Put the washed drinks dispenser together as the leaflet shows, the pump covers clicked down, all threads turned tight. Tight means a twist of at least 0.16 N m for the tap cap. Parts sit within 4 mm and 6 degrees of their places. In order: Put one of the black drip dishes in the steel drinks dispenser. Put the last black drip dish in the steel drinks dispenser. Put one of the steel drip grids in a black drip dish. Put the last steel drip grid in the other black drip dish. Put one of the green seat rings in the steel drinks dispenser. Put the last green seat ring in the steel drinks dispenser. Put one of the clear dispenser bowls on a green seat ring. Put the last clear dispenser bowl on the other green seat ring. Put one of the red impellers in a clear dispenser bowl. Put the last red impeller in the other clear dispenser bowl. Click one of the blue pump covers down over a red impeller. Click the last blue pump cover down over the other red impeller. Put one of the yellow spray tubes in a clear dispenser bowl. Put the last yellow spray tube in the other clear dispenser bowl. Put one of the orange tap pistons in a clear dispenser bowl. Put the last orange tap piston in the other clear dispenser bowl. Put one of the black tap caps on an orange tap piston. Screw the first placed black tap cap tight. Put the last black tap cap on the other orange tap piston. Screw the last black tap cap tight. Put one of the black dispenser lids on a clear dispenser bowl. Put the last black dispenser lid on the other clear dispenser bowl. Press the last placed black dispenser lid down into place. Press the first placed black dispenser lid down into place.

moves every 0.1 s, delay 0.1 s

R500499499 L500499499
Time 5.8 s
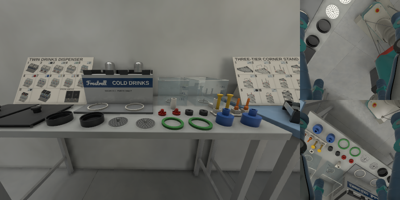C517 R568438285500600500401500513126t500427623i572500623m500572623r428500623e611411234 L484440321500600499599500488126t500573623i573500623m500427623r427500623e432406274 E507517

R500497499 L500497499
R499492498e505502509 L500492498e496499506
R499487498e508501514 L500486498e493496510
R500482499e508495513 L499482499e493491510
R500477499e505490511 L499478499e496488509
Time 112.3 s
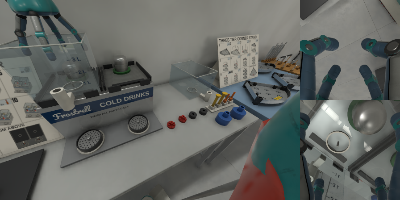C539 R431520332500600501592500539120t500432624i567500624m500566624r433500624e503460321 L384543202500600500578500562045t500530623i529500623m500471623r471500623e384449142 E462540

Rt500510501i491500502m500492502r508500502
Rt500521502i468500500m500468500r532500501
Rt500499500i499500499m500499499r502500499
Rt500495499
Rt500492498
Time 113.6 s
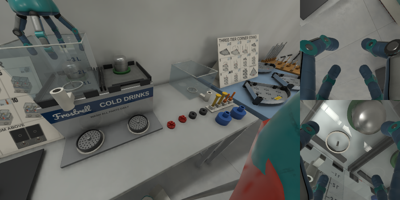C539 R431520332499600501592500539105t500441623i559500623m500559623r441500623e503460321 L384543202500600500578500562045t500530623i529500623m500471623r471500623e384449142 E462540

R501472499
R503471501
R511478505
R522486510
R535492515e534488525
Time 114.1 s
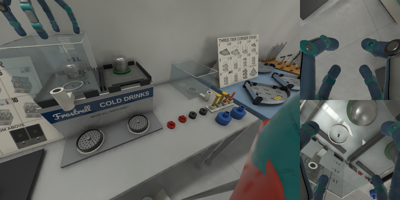C539 R433508333499600501592500539105t500441623i559500623m500559623r441500623e505454323 L384543202500600500578500562045t500530623i529500623m500471623r471500623e384449142 E462540

R544494519499499499500
R548496520
R549498520500499500500
R549501521500499500500
R548504521e545497515
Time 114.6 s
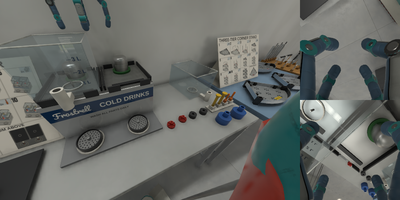C539 R455505343499600501592500540105t500441623i559500623m500559623r441500623e528449336 L384543202500600500578500562045t500530623i529500623m500471623r471500623e384448142 E462540

R547509520499498499500
R547511519
R547515519500499500500
R546516519500499500500
R545518519
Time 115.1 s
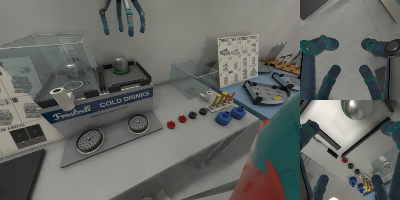C539 R480511354499600500591500542105t500441623i559500623m500559623r441500623e552450342 L384543202500600500578500562045t500530623i529500623m500471623r471500623e384449142 E462540

R544519519500499500500
R545519519
R545519519500499500500e533503496
R544519519500499499500
R544519520500498499500
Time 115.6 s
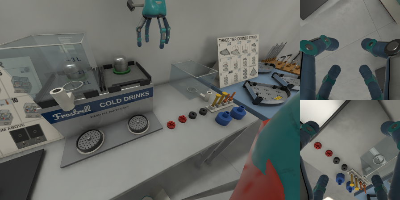C539 R504522365499600500590500544105t500441623i559500623m500559623r441500623e572454342 L384543202500600500578500562045t500530623i529500623m500471623r471500623e384449142 E462540

R544519521
R544518522500499500500
R544518521
R544518521500499500500
R544518522
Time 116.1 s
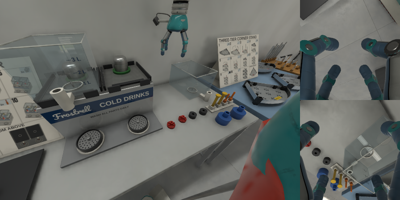C539 R527533376500600500589500546105t500441623i559500623m500559623r441500623e586458339 L384543202500600500578500562045t500530623i529500623m500471623r471500623e384449142 E462540

R544518523500499500500
R544518522
R543518521501499499500e508507497
R538517520e502506500
R531515516
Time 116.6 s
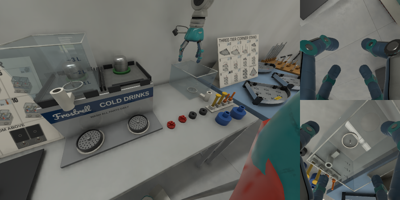C539 R551543388500600500588500548105t500441623i559500623m500559623r441500623e593462336 L384543202500600500578500562045t500530623i529500623m500471623r471500623e384449142 E462540

R520513510
R510511504
R503506501500500500500
hold
hold
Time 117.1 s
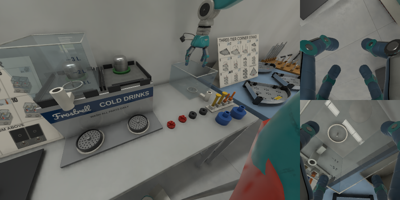C539 R560550393500600500588500548105t500441623i559500623m500559623r441500623e593465337 L384543202500600500578500562045t500530623i529500623m500471623r471500623e384448142 E462540

hold
R500505496500502500500
R498513493500503500500
R499521494
R500526498
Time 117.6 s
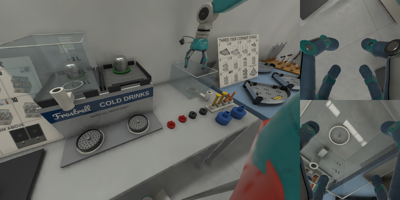C539 R560554392500600500589500546105t500441623i559500623m500559623r441500623e593466337 L384543202500600500578500562045t500530623i529500623m500471623r471500623e384448142 E462540

R500525500
R500519500
R500509499
hold
hold
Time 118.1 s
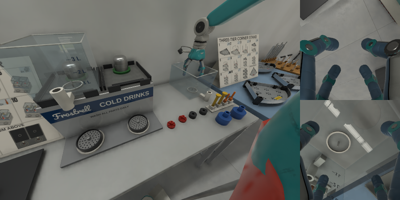C539 R560564392500600500589500545105t500441623i559500623m500559623r441500623e590472338 L384543202500600500578500562045t500530623i529500623m500471623r471500623e384448142 E462540

Ri501500500
Rt500492499i508500499m500508499r492500499
Rt500476494i524500494m500524494r476500494
Rt500463483i538500483m500538483r462500483
Rt500466479i537500477m500536477r463500477
R500500499500500501500m500535476
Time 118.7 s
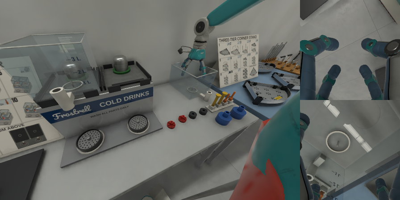C539 R560564392501600500589499545126t500428622i589500614m500570624r412500614e590472338 L384543202500600500578500562045t500530623i529500623m500471623r471500623e384448142 E462540

R499500499t500466476i515500486m500536474r484500485
Rt500462469i517500482m500541466r482500481
Rt500459462i520500478m500545458r479500477
Rt500456453i522500474m500548449r477500473
R500499499t500454447i524500470m500550441r475500469
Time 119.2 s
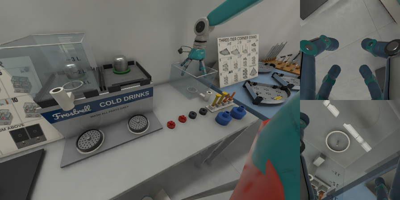C539 R560564392501600500589499545126t500429622i590500614m500570625r411500614e590472338 L384543202500600500578500562045t500530623i529500623m500471623r471500623e384448142 E462540

R499492499t500451443i525500466m500552434r474500465
R499483499t500446443i527500462m500553432r472500461
R499469500t500442445i528500458m500553432r471500456
R496461498t500440447i529500455m500553433r470500454
R490457496500501500500t500440447i530500452m500553432r469500451
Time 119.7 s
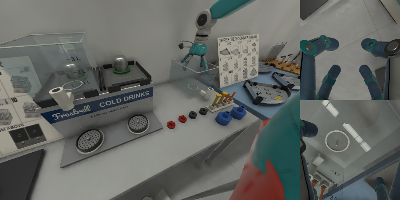C540 R559556391500600500589500546114t500441617i590500613m500569625r410500614e592469337 L384543202500600500578500562045t500530623i529500623m500471623r471500623e384448142 E462540

R484457493500501500500t500439448i530500450m500553433r469500449e504479496
R478458491t500439448i531500449m500553433r469500447e501479497
R474461489t500439448i531500447m500553433r468500446
R471465488500501500500t500440448i531500446m500553433r468500444
R469466488t500440448i531500445m500553433r468500444
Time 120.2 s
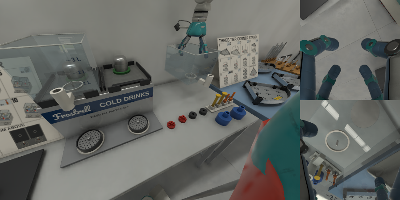C539 R547534387500600500590499544114t500441617i590500613m500569625r410500613e593457335 L384543202500600500578500562045t500530623i529500623m500471623r471500623e384449142 E462540

R467469486t500440448i531500445m500553433r468500444
R465470485500500501500t500440448i531500445m500553433r468500444
R464471485t500440448i531500445m500553433r468500444
R465472485t500440448i531500445m500553433r468500444
R465473484499501500500t500440448i531500445m500553433r468500444
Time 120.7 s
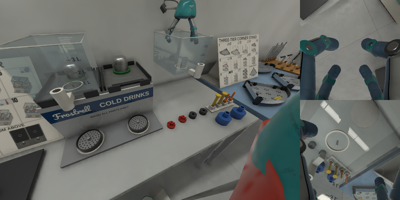C540 R530521380500600501590500544114t500441617i590500613m500569625r410500613e589454337 L384543202500600500578500562045t500530623i529500623m500471623r471500623e384449142 E462540

R464473484t500440448i531500445m500553433r468500444e479489505
R464474483t500439448i531500445m500553433r468500444
R464475482t500439448i531500445m500553433r468500444
R464478481500501500500t500440448i531500445m500553433r468500444
R463480480t500440448i531500445m500553433r468500444
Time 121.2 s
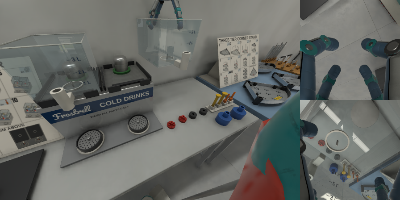C540 R511508371500600500590500543114t500441617i590500613m500569625r410500613e578449340 L384543202500600500578500562045t500530623i529500623m500471623r471500623e384448142 E462540

R462482479t500440448i531500445m500553433r468500444
R461484479500500501500t500440448i531500445m500553433r468500444
R460486480t500440448i531500445m500553433r468500444e468493501
R460489480t500440448i531500445m500553433r468500444
R460491480500501500500t500440448i531500445m500553433r468500444
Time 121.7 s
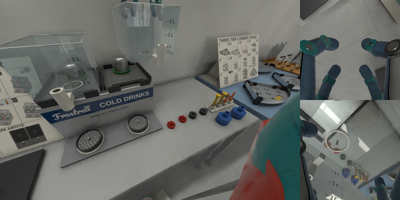C540 R488501359500600500591500542114t500441617i590500613m500569625r410500613e558446341 L384543202500600500578500562045t500530623i529500623m500471623r471500623e384448142 E462540

R460493480t500440448i531500445m500553433r468500444
R464494482t500440448i531500445m500553433r468500444
R470497485t500440448i531500445m500553433r468500444
R482503491t500440448i531500445m500553433r468500444
R494508496t500439448i531500445m500553433r468500444
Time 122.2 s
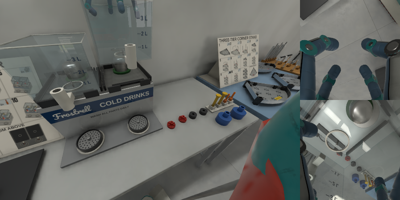C539 R471500352500600500591500541114t500441617i590500613m500569625r410500613e544446340 L384543202500600500578500562045t500530623i529500623m500471623r471500623e384448142 E462540

R501506499t500439448i531500445m500553433r468500444
R501500499t500440448i531500445m500553433r468500444
Rt500440448i531500445m500553433r468500444
Rt500440448i531500445m500553433r468500444
Rt500440448i531500445m500553433r468500444
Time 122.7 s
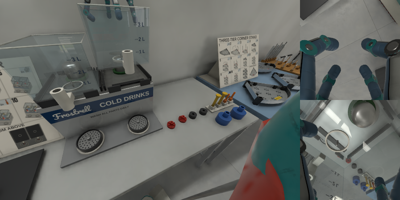C539 R470503351500600500591500541114t500441617i590500613m500569625r410500613e542448340 L384543202500600500578500562045t500530623i529500623m500471623r471500623e384449142 E462540

Rt500440448i531500445m500553433r468500444
Rt500440448i531500445m500553433r468500444
Rt500440448i531500445m500553433r468500444
Rt500440448i531500445m500553433r468500444
Rt500440448i531500445m500553433r468500444
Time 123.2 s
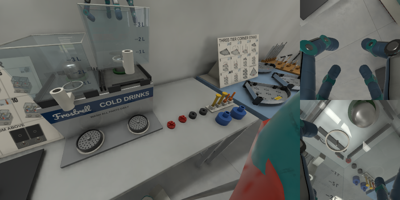C540 R470503351500600500591500541114t500441617i590500613m500569625r410500613e542448340 L384543202500600500578500562045t500530623i529500623m500471623r471500623e384448142 E462540

Rt500440448i531500445m500553433r468500444
Rt500440448i531500445m500553433r468500444
Rt500440448i531500445m500553433r468500444
Rt500439448i531500445m500553433r468500444
Rt500439448i531500445m500553433r468500444
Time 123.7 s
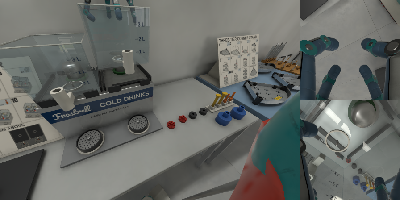C540 R470503351500600500591500541114t500441617i590500613m500569625r410500613e542448340 L384543202500600500578500562045t500530623i529500623m500471623r471500623e384448142 E462540

Rt500440448i531500445m500553433r468500444
Rt500440448i531500445m500553433r468500444
Rt500440448i531500445m500553433r468500444
Rt500440448i531500445m500553433r468500444
Rt500440448i531500445m500553433r468500444
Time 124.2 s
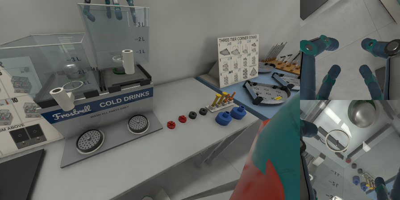C540 R470503351500600500591500541114t500441617i590500613m500569625r410500613e542448340 L384543202500600500578500562045t500530623i529500623m500471623r471500623e384448142 E462540

Rt500440448i531500445m500553433r468500444
Rt500440448i531500445m500553433r468500444
Rt500440448i531500445m500553433r468500444
Rt500440448i531500445m500553433r468500444
Rt500440448i531500445m500553433r468500444
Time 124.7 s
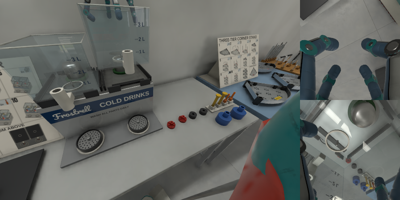C540 R470503351500600500591500541114t500441617i590500613m500569625r410500613e542448340 L384543202500600500578500562045t500530623i529500623m500471623r471500623e384448142 E462540

Rt500440448i531500445m500553433r468500444
Rt500440448i531500445m500553433r468500444
Rt500439448i531500445m500553433r468500444
Rt500439448i531500445m500553433r468500444
R501497499t500440448i531500445m500553433r468500444
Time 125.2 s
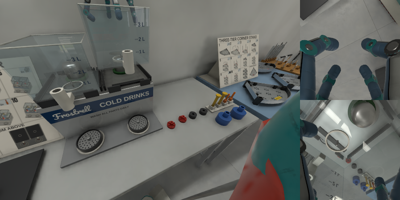C540 R470503351500600500591500541114t500441617i590500613m500569625r410500613e542448340 L384543202500600500578500562045t500530623i529500623m500471623r471500623e384448142 E462540

R503499497501500500500t500440448i531500445m500553433r468500444
R505501495502500499500t500440448i531500445m500553433r468500444
R505506496t500440448i531500445m500553433r468500444
R503511497t500440448i531500445m500553433r468500444e501503501
R501515498t500440448i531500445m500553433r468500444e500504501
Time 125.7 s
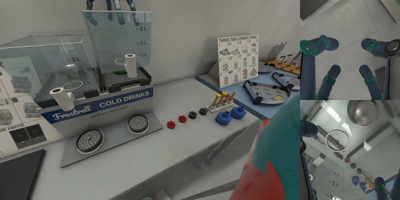C539 R471506350501600502591498541114t500441617i590500613m500569625r410500613e543448341 L384543202500600500578500562045t500530623i529500623m500471623r471500623e384448142 E462540

R500515499t500440448i531500445m500553433r468500444
R501514499t500440448i531500445m500553433r468500444
R501511499t500440448i531500445m500553433r468500444
R501506499t500440448i531500445m500553433r468500444
Rt500440448i531500445m500553433r468500444
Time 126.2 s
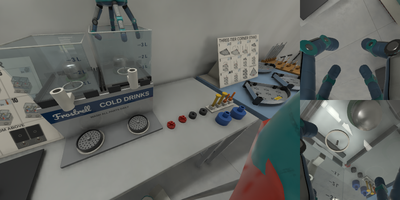C540 R472515350501600502591498541114t500441617i590500613m500569625r410500613e543452341 L384543202500600500578500562045t500530623i529500623m500471623r471500623e384449142 E462540

Rt500439448i531500445m500553433r468500444
Rt500439448i531500445m500553433r468500444
Rt500440448i531500445m500553433r468500444
Rt500440448i531500445m500553433r468500444
Rt500440448i531500445m500553433r468500444
Rt500440448i531500445m500553433r468500444
Rt500440448i531500445m500553433r468500444
Rt500440448i531500445m500553433r468500444
Rt500440448i531500445m500553433r468500444
Rt500440448i531500445m500553433r468500444
Rt500440448i531500445m500553433r468500444
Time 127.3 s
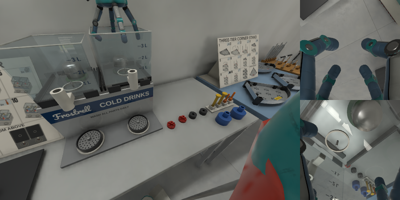C540 R472515350501600502591498541114t500441617i590500613m500569625r410500613e543452341 L384543202500600500578500562045t500530623i529500623m500471623r471500623e384449142 E462540

Rt500440448i531500445m500553433r468500444
Rt500440448i531500445m500553433r468500444
Rt500440448i531500445m500553433r468500444
Rt500439448i531500445m500553433r468500444
Rt500439448i531500445m500553433r468500444
Rt500440448i531500445m500553433r468500444
Rt500440448i531500445m500553433r468500444
Rt500440448i531500445m500553433r468500444
Rt500440448i531500445m500553433r468500444
Rt500440448i531500445m500553433r468500444
Rt500440448i531500445m500553433r468500444
Rt500440448i531500445m500553433r468500444
Rt500440448i531500445m500553433r468500444
Rt500440448i531500445m500553433r468500444
Rt500440448i531500445m500553433r468500444
Rt500440448i531500445m500553433r468500444
Rt500440448i531500445m500553433r468500444
R500498498t500439448i531500445m500553433r468500444
R500500498500501500500t500439448i531500445m500553433r468500444
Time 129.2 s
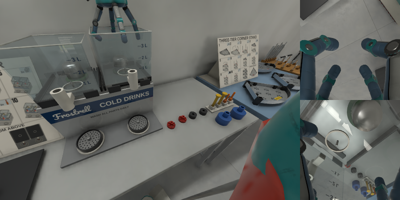C540 R472515350501600502591498541114t500441617i590500613m500569625r410500613e543452342 L384543202500600500578500562045t500530623i529500623m500471623r471500623e384449142 E462540

R501502499t500440448i531500445m500553433r468500444
R501502499t500440448i531500445m500553433r468500444
R501502499t500440448i531500445m500553433r468500444
R501502499t500440448i531500445m500553433r468500444
R501501499t500440448i531500445m500553433r468500444
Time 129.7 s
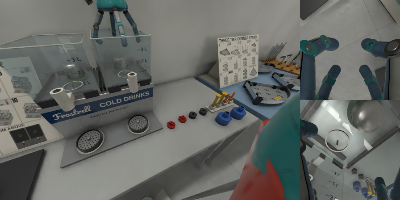C540 R471518350501600502592498540114t500441617i590500613m500569625r410500613e543453342 L384543202500600500578500562045t500530623i529500623m500471623r471500623e384449142 E462540

R501501499t500440448i531500445m500553433r468500444
R500501499t500440448i531500445m500553433r468500444
R500501499t500440448i531500445m500553433r468500444
R500500499t500440448i531500445m500553433r468500444
Rt500440448i531500445m500553433r468500444
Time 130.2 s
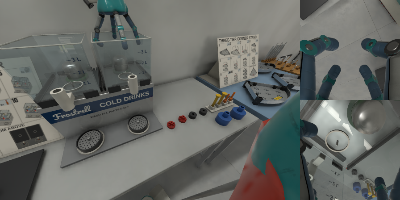C539 R471519350501600501592498540114t500441617i590500613m500569625r410500613e542455342 L384543202500600500578500562045t500530623i529500623m500471623r471500623e384449142 E462540

R501500498t500440448i531500445m500553433r468500444
Rt500440448i531500445m500553433r468500444
Rt500439448i531500445m500553433r468500444
Rt500439448i531500445m500553433r468500444
Rt500454483i514500487m500536475r485500486
Rt500460489i508500493m500530481r491500493
Rt500475495i497500503m500519491r502500502
Rt500496499i487500508m500509497r512500507
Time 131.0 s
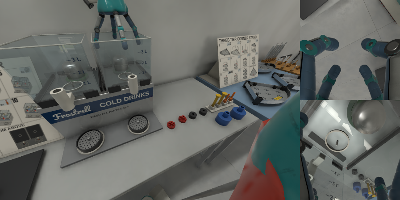C539 R472519350502600501592498540126t500427623i590500614m500568625r411500614e542454342 L384543202500600500578500562045t500530623i529500623m500471623r471500623e384449142 E462540

Rt500501500i483500509m500504498r517500509
Ri487500506m500504498
Ri494500501
Rt500498499m500504498
Ri501500498m500505498
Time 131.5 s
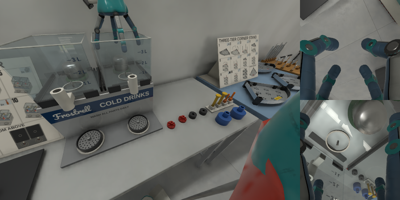C539 R471520350501600502592498540126t500429623i571500625m500570624r427500623e542455342 L384543202500600500578500562045t500530623i529500623m500471623r471500623e384449142 E462540

Rt500506500i496500499m500497499r507500500
Rt500512500i489500499m500491499r512500500
Ri489500500m500490499r511500500
Rt500511502i483500503m500483503r517500503
Rt500496500i500500499m500500499r501500500
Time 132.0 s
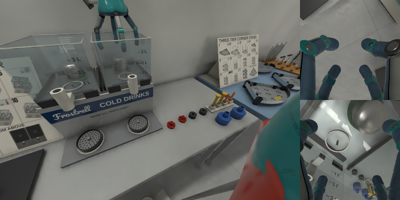C539 R472520350501600502592498540107t500440623i560500624m500560624r439500624e542455342 L384543202500600500578500562045t500530623i529500623m500471623r471500623e384449142 E462540

Rt500498499i501500499m500501499r499500499
Rt500499498r496500498
Rt500507500i490500500m500490500r510500500
Rt500502500i501500500m500501500r499500500
hold
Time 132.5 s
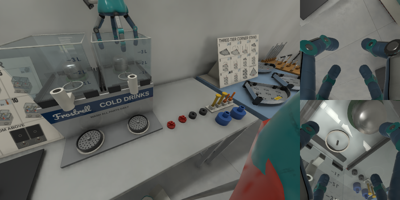C539 R472520350501600502592498540099t500442623i554500624m500554624r445500624e542455342 L384543202500600500578500562045t500530623i529500623m500471623r471500623e384449142 E462540

Rr495500499
hold
hold
R500489500
R500477500
R500467499
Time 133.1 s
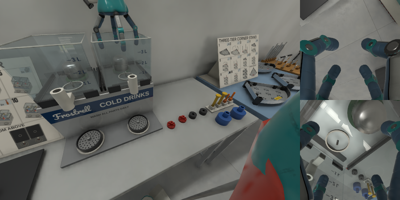C539 R471518350501600502592498540104t500441623i559500624m500559624r441500623e542454342 L384543202500600500578500562045t500530623i529500623m500471623r471500623e384449142 E462540

R501464499500499500500t500505500i497500500m500497500r505500500
R502469500500495500500t500513500i489500500m500489500r512500500
R503476501500490500500r512500500
R504478501500486500500i489500500m500489500r512500500e504488497
R505476501500483500500t500503500i489500500m500489500r512500500
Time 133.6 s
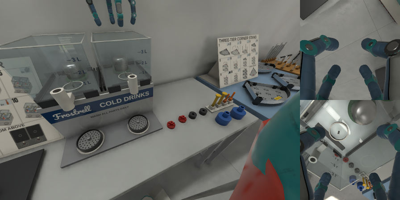C539 R472503350501600502588499547086t500452623i551500624m500551624r450500623e544447341 L384543202500600500578500562045t500530623i529500623m500471623r471500623e384449142 E462540

R508475502500482500500t500503500i489500500m500489500r512500500
R510476503500481500500t500504500i488500500m500488500r512500500
R513478505500481499500t500508500i488500500m500488500r512500500
R515480505500482499500t500512500i487500500m500487500r512500500
R518483505500481500500t500512500i487500500m500487500r512500500
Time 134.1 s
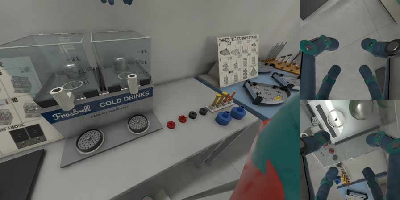C539 R476491352500600502568498573064t500458623i535500624m500535624r467500623e548442340 L384543202500600500578500562045t500530623i529500623m500471623r471500623e384448142 E462540

R520486505500481500500t500512500i494500500m500492500r505500500
R522489505500482499500t500513500i493500500m500493500r505500500
R523492505500482499500t500505498i491500497m500491497r508500497
R524496504500481500500t500515493i474500487m500475487r525500488
R525498504500481500500t500505498i493500497m500493497r506500498
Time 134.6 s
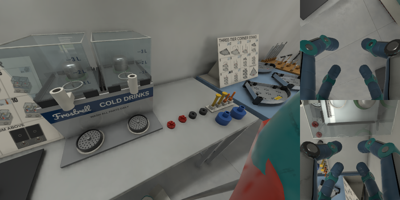C539 R487484355500600502539498592031t500477623i522500623m500521623r479500623e558441340 L384543202500600500578500562045t500530623i529500623m500471623r471500623e384448142 E462540

R525500504500481500500t500513495i486500492m500486492r513500493
R525502503500481499500t500495503i508500505m500508505r492500505
R525504503500482499500t500494504i512500506m500512506r488500506
R524505502500482500500
R523508499500481500500e522502496
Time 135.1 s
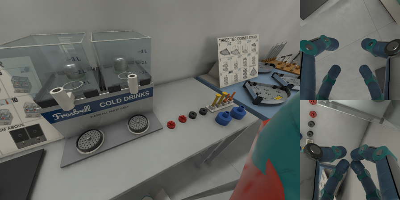C539 R502486358500600502501498600022t500481622i516500622m500516622r484500622e573443339 L384543202500600500578500562045t500530623i529500623m500471623r471500623e384448142 E462540

R521511496500481499500
R518513493499481499500r499500500
R516515491499481500500
R514516489500482500500
R513517487500482500500
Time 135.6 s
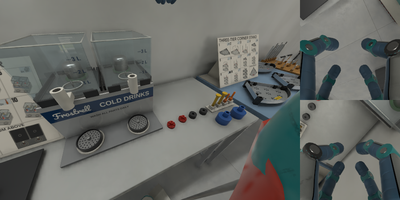C539 R511492355500600501469499595028t500479623i520500623m500520623r479500623e581445338 L384543202500600500578500562045t500530623i529500623m500471623r471500623e384448142 E462540

R510517486500482500500
R508518486500481500500
R507518486500481500500
R506516486499483500500
R504509490499489500500
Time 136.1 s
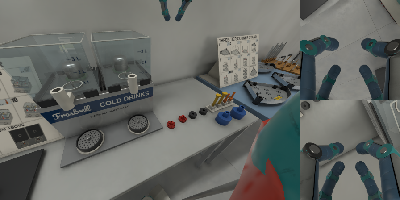C539 R516502348499600502439498579028t500479623i521500623m500520623r479500623e588448336 L384543202500600500578500562045t500530623i529500623m500471623r471500623e384448142 E462540

hold
hold
R500499500
R501500499500499500500
R502507493500492499500
